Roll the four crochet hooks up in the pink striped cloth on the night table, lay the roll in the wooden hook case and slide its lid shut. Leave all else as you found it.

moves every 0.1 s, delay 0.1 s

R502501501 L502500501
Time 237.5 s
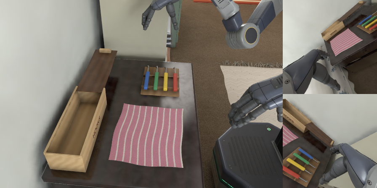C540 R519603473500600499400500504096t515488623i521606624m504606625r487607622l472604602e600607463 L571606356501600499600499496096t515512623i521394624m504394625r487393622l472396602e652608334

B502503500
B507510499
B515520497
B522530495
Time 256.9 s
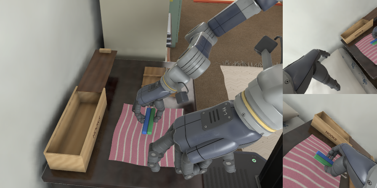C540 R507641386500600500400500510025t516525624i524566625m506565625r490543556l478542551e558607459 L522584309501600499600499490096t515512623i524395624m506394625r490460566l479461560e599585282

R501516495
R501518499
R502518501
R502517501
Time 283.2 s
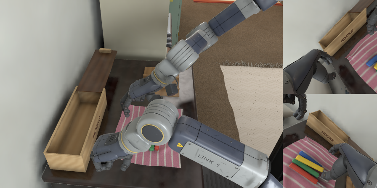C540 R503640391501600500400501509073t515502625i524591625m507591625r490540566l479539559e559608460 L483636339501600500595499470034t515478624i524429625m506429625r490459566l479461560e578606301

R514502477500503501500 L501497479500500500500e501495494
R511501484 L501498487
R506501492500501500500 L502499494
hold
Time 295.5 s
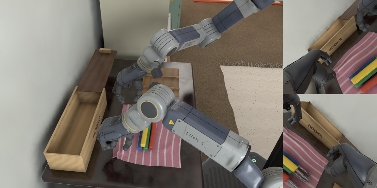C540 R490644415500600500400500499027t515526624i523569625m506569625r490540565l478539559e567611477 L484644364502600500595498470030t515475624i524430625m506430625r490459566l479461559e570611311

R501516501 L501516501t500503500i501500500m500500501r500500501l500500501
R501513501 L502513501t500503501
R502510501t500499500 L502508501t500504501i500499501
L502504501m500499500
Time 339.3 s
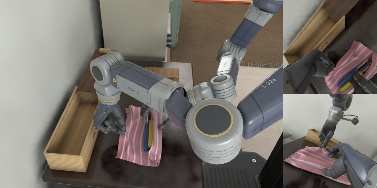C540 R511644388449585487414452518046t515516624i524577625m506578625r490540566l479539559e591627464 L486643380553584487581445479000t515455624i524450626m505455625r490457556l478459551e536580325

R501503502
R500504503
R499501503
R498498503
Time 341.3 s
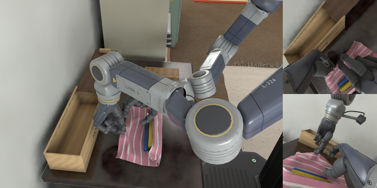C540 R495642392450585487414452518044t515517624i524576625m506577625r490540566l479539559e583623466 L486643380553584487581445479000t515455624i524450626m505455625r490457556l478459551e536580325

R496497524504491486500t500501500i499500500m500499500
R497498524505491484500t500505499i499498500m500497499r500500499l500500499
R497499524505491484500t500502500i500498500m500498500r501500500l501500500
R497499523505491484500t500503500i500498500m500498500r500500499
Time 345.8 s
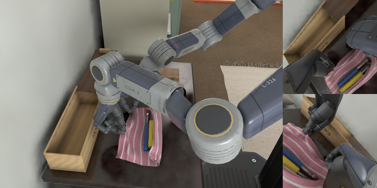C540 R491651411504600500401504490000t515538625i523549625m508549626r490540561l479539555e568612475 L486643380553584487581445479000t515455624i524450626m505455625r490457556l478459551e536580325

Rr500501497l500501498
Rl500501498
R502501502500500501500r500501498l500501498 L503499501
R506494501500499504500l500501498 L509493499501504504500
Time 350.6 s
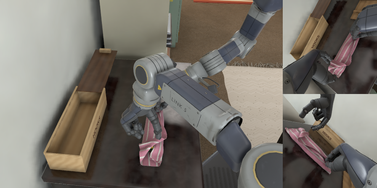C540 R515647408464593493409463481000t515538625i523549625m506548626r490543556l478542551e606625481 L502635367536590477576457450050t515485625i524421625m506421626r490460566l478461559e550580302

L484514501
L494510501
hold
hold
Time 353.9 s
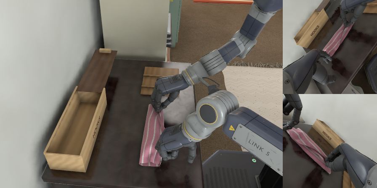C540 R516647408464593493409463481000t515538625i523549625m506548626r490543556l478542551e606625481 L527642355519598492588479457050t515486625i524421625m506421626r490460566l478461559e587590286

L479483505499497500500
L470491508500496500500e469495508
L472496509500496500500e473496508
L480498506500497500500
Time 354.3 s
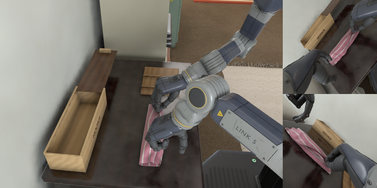C540 R516647408464593493409463481000t515538625i523549625m506548626r490543556l478542551e606625481 L518635357520598492589479460050t515486625i524421625m506421626r490460566l478461559e578588288

L491499504500498500500
hold
L501500501
hold
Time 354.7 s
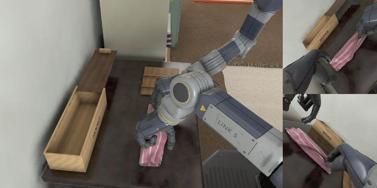C540 R516647408464593493409463481000t515538625i523549625m506548626r490543556l478542551e606625481 L513634358520598492590478463050t515486625i524421625m506421626r490460566l478461559e572587290

Rt502518494i499493498 L501501500500500501500t500504500i500497500m500496500
Rt501513496i500498499m500496497r500499502l500499501 L499501494501500502500t500509500i500491500m500491500
R503499502t500502498i501507501m500506498r500499504l501499503 L497502488501499504500
R506492502t500495499i500512501m500513500r500497507l501497506 L496502484502499505500
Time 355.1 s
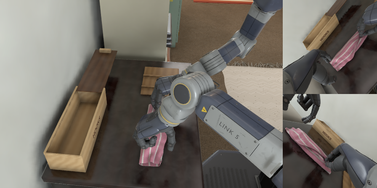C540 R515647408464593493409463481000t515539625i524550625m507549626r490542557l478541552e606625481 L512634356518598493591481463062t515491625i524415625m506415626r490460566l478461559e576588288

R509484502t499500500i500504500m500504500r500498507l501498507 L496502483502499506500
R508483501501500497500t500491500i500508499m500509500r500499505 L496502483502499506500
R505488499502499492500t500485500i500513499m500514499l500500502e493509471 L496502484502499505500
R504495496502498489500t500480500i499516500m500519500r500500502l500500501e483506474 L496502486501499504500
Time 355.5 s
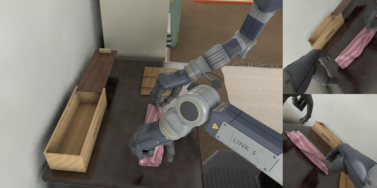C540 R517641408466594493408465480006t515536625i524557625m507558626r490540564l479539559e606626479 L509635350511599496593489464067t515494625i524412625m506412626r490460566l478461559e584590287

R501498494502498490500i500515500m500514500e467499486 L497502489501499504500
R499498493502499491500e451490501 L497502491501500504500
R496495493503499489500i500504500 L497502490501500503500
R495495490504498485500 L497502488501499504500
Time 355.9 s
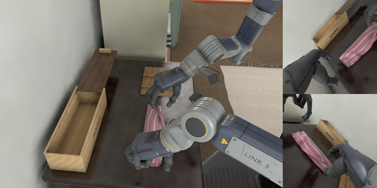C540 R517639404483599497404483477045t515517625i524577625m507577625r490540566l478539560e591625474 L507636343504600499593496465067t515494625i524412625m506412626r490460566l478461559e591591285

R495495487504498483500 L498501490501499504500e508500499
R496495485504498483500
R496496486505497483500
R496496486505497482500
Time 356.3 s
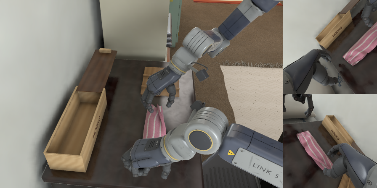C540 R516638399505600502404506474046t515516625i524577625m507577625r490540566l478539560e573617471 L505636339500600500594500466067t515494625i524412625m506412626r490460566l478461559e594591285

R496497487504498482500
R497500487504498483500
R500506488503498488500
R503513490501499495500
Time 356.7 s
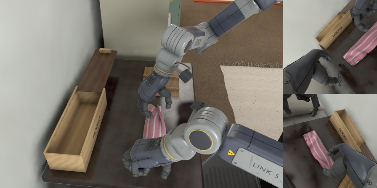C540 R515636392534593511411536472046t515516625i524577625m507577625r490540566l478539560e557606460 L505636340500600500594500466067t515494625i524412625m506412626r490460566l478461559e594591285

R507516494
R513514498500500500500
R517510502
R518509507e505505503 L501501501
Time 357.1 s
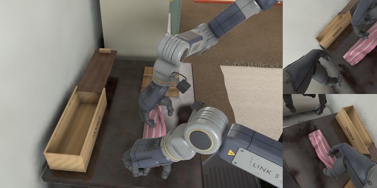C540 R518642389536592512412538471046t515516625i524577625m507577625r490540566l478539560e560609459 L506636340500600500594500466067t515494625i524412625m506412626r490460566l478461559e594591285

R518508511499500502500e508506507
R516507515499501504500
R513507519498502506500
R510507522498503506500
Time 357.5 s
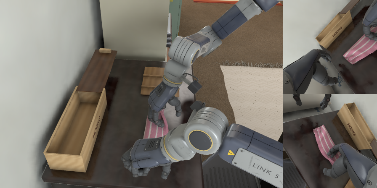C540 R525645394532594510410534472046t515516625i524577625m507577625r490540566l478539560e568615466 L505636339500600500594500466067t515494625i524412625m506412626r490460566l478461559e594591285

R508506523499502505500
R506505524500501503500
R505505524499502504500
R506506524498505508500
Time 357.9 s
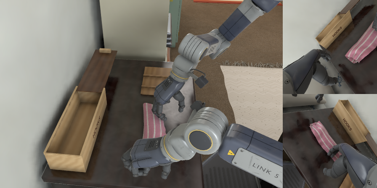C540 R527646402526596507407527474046t515516625i524577625m507577625r490540566l478539560e576619470 L505636340500600500594500466067t515494625i524412625m506412626r490460566l478461559e594591285

R510504520498506508500e526510505 L502500505
R516501514e517506502 L503501513500499500500
R515494509500501501500e502501500 L503502519
R509483505e483494501 L503502520500499500500
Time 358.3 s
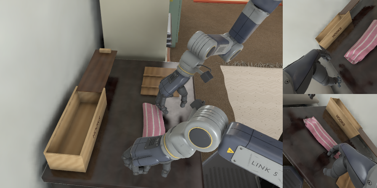C540 R531647410518598503404518479046t515516625i524577625m506577625r490540566l478539560e592625473 L506637343500600500594500467067t515494625i524412625m506412626r490460566l478461559e592592286

R499478502501502502500t500492500i500508500m500508500 L503502521500498500500
R487480501500504504500 L503502521
R475487500499507507500 L503502521500499500500
R465496500499510509500 L503502521500499500500
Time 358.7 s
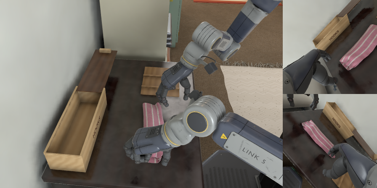C540 R529639410515599503403515483058t515510625i524583625m507583625r490540566l478539560e586623473 L506637350500600500595500468067t515494625i524412625m506412626r490460566l478461559e589595289

R465501500499510509500 L503502520500499500500
R473501501499508508500 L503502518500499500500
R484501501499506506500 L503501514500499500500
R494501501
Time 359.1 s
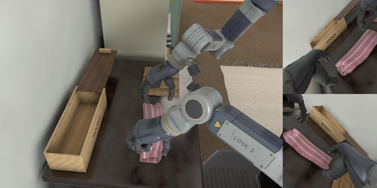C540 R513638410502600500400502497061t515508625i524585625m507585625r490540566l478539560e579620472 L507638359501600501595500470067t515494625i524412625m506412626r490460566l478461559e583599293

hold
hold
hold
R500507505500497500500t500495500i500505500m500505500e495497503 L503506505499497500500
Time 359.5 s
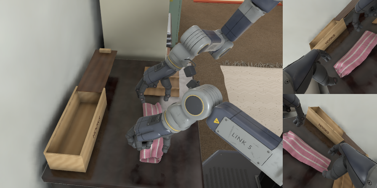C540 R512638410500600500400500498061t515508625i524585625m507585625r490540566l478539560e579620472 L507638360501600501596499470067t515494625i524412625m506412626r490460566l478461559e583599293

R498514508500494500500e500499506 L505512508499494500500e499508506
R498517509500494500500 L506516509500494500500e502509507
R499517507500495500500 L505517507500495500500
R501518504 L504518504
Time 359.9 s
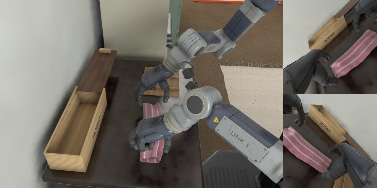C540 R511643412500600500400500491071t515504625i524590625m507590625r490540566l478539560e582621474 L508643362501600500597499478067t515494625i524412625m506412626r490460566l478461559e583602295

R502519502500499500500 L503517502
R502516501 L502516501
R502514502 L501514500
R502509502 L501508501
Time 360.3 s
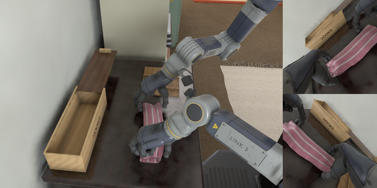C540 R511650412501600500401501490071t515504625i524590625m507590625r490540566l478539560e588624474 L509651363501600500598499479067t515494625i524412625m506412626r490460566l478461559e586606298

hold
hold
Rt500504500i500495500m500496500 L502501501t500496500i500505500m500504500
Ri500494500m500495500 Lt500495500i500506500m500505500
Rt500504500i500494500m500495500 Li500506500
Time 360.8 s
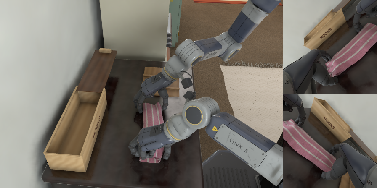C540 R511651412501600500401501490069t515504625i524589625m507589625r490540566l478539560e588624474 L509651363501600500598499479066t515494625i524413625m506413626r490460566l478461559e587606298

Rt500504500i500495500m500495500 Lt500496500i500505500m500505500
Rt500504500i500495500m500495500 Lt500496500i500505500m500505500
Rt500504500i500495500m500495500 Lt500496500i500505500m500505500
Rt500504500i500495500m500495500 Lt500496500i500505500m500506500
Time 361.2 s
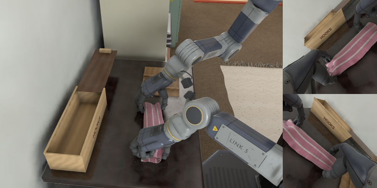C540 R511651412501600500401501490055t515510625i524580625m507581625r490540566l478539560e588624474 L509651363501600500598499479052t515487625i524421625m506420626r490460566l478461559e587606298

Rt500504500i500495500m500495500 Lt500496500i500505500m500506500
Rt500504500i500495500m500495500 Lt500496500i500505500m500506500
Rt500504500i500495500m500495500 Lt500496500i500505500m501506500
Rt500504500i500495500m500495500 Lt500496500i500505500m501506500
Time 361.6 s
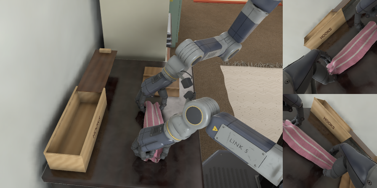C540 R511651412501600500401501490045t515515625i524574625m506575625r490540566l478539560e588624474 L509651363501600500598499479041t515483625i524427625m506427626r490460566l478461559e587606298

Rt500505500i500495500m500495500 Lt500495500i500505500m500506500
Rt500505500i500495500m500495500 Lt500495500i500505500m500506500
Rt500505500i500495500m500495500 Lt500495500i500505500m500506500
Rt500505500i500495500m500495500 Lt500495500i500505500m500506500
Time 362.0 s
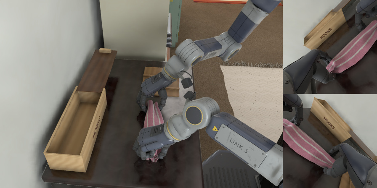C540 R511651412501600500401501490033t515520625i524568625m506569625r490540566l478539560e588624474 L509651363501600500598499479029t515477625i524433625m506434626r490460566l478461559e587606298

Rt500505500i500495500m500495500 Lt500494500i500505500m500506500
Rt500505500i500495500m500495500 Lt500494500i500505500m500506500
Rt500506500i500495500m500495500 Lt500494500i500505500m500506500
Rt500506500i500495500m500495500 Lt500494500i500505500m500506500
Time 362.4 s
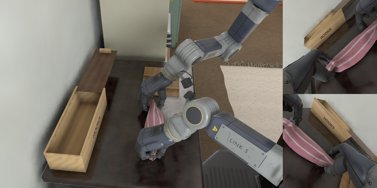C540 R511651412501600500401501490021t515526625i524562626m506562625r490540566l478539560e588624474 L509651363501600500598499479015t515471625i524439626m507442626r490460566l478461559e587606298

Rt500506500i500494500m500495500 Lt500494500i500506500m500506500
Rt500506500i500494500m500495500 Lt500494500i500506500m500506500
Rt500506500i500493500m500495500 Lt500494500i500506500m500506500
Rt500507499i500493499m500495500 Lt499493499i499507499m500505499
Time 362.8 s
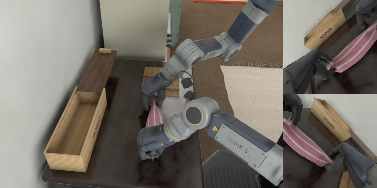C540 R511651412501600500401501490010t515532625i524557626m506557625r490540566l478539560e588624474 L509651363501600500598499479004t516465625i524445626m507448626r490460566l478461559e587606298

Rt500507500i499492499m500495500 Lt499492499i499508498
Rt500507499i499492498m500494500 Lt500492498i499504499m499504498
Rt500504499m500494499 Lt500486496i498506498m499507497r500500498l501500499
Rt500508498i498495498m499496498 Lt501480493i497509497m498510495r500500497l501500497
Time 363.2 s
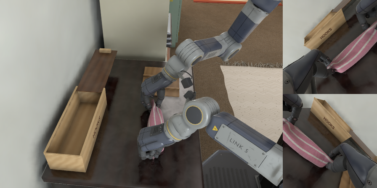C540 R511651412500600500401500490002t515535626i525553626m507552626r490540566l478539560e588624474 L509651363501600500598499479001t516465626i525448626m507450627r490460566l478461559e587606298

Rt501515496i497493498m499495497r500500498l500501498 Lt501480493i497510496r500500497
Rm499495497r500500497l501500497 Lt501480493m499510495r500500497l501500497
Rt501514496i499495498m500496498r500500497l501501497 Lr500500497
Rr500500497l501501497 Lr500500497l500500498
